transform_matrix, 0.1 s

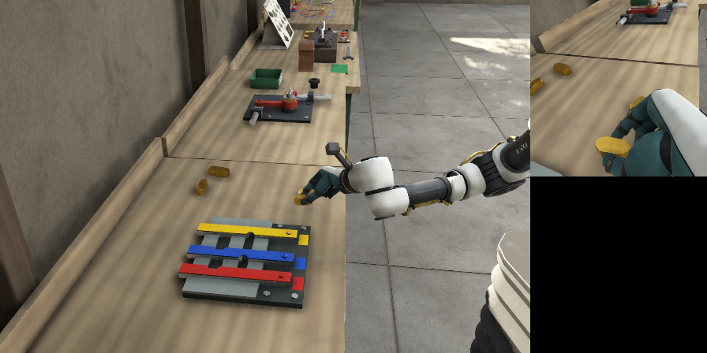R 400 -512 72, 67 -15 -73, -21 -98 0, 6, tips 16 32 124, 16 61 125, 7 45 63, -10 42 56, -22 41 51. Base. Camera 633 486 723, -11 -86 -50, -99 14 -1
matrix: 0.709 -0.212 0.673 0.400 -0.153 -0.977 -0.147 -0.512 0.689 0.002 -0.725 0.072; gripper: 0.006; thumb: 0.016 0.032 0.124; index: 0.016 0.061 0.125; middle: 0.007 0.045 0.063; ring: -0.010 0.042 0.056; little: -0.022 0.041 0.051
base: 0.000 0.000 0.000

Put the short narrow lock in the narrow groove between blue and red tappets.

matrix: 0.721 -0.044 0.692 0.420 -0.030 -0.999 -0.032 -0.493 0.692 0.002 -0.722 0.071; gripper: 0.000; thumb: 0.018 0.048 0.119; index: 0.019 0.045 0.120; ring: -0.011 0.042 0.057; little: -0.021 0.040 0.052
